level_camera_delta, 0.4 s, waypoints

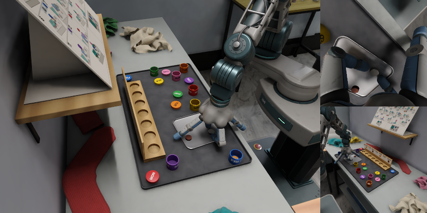R 169 654 543, -5 100 -1, 21 0 -98, 31, tips 0 -25 128, 124 0 138, 0 25 128, -124 0 138. Base. Camera 650, -1 69 73, 100 1 0

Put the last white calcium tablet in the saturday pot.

R500502500500500500491t500505501i500500500m500496500r501500501 B500500500
